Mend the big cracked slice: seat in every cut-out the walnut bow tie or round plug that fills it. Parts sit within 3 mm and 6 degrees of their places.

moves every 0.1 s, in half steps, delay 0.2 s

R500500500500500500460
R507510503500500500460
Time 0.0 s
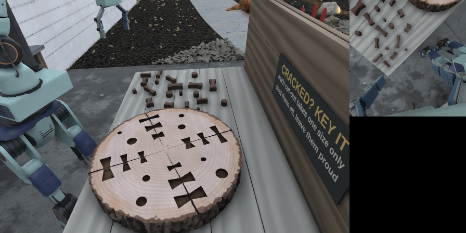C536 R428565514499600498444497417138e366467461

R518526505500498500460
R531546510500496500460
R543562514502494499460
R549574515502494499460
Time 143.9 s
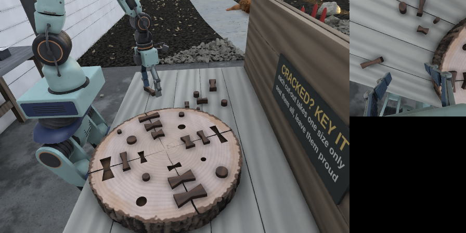C536 R466615469501600499552499415106e426469450

R474530597503496501500
R479530584503496501500
R484528566
R490524546502498499500
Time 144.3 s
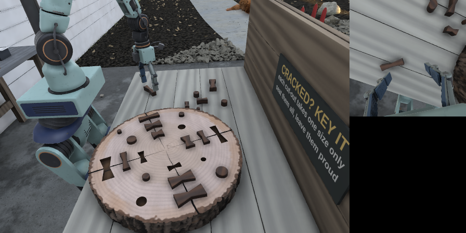C536 R460621492502600499554498416106e429473464

R495520528
R497514514
R498508504
hold
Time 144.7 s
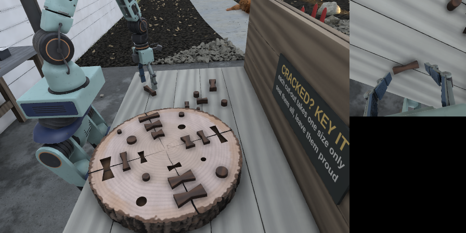C536 R458626502502600499556498417106e431478473

hold
hold
R501514502501498502500
R501526504
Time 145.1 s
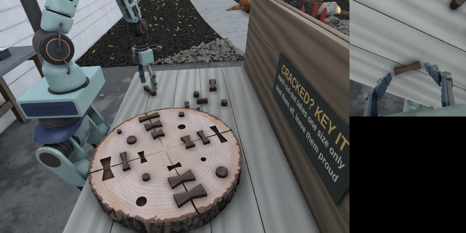C536 R457627503502600500556499417106e432479474

R501526504
R499518503
R500510500
hold
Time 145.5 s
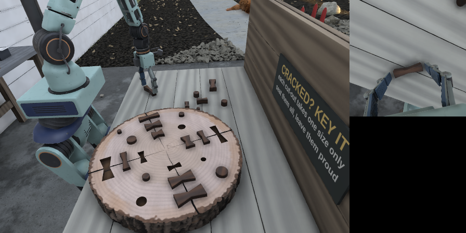C536 R457632504501600500557500418106e435481476

hold
R500500500500500500460
R500500500500500500460
R500500500500500500460
R500500500500500500460
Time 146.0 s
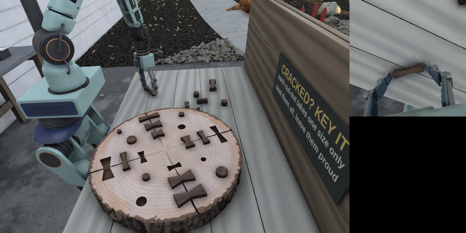C536 R457633504501600500557500418106e435482477

R500500500500500500460
R500500500500500500490
R500500500500500500490
R500500500500500500490
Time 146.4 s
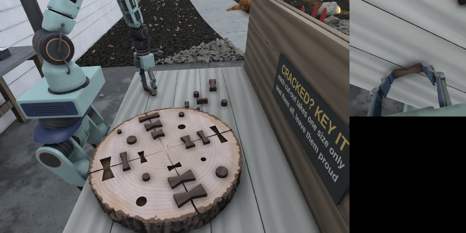C536 R457633504501600500557500418089e435482477

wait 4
R504484492
R510464483500502500500
R520454462501504502500
R530452444501504502500
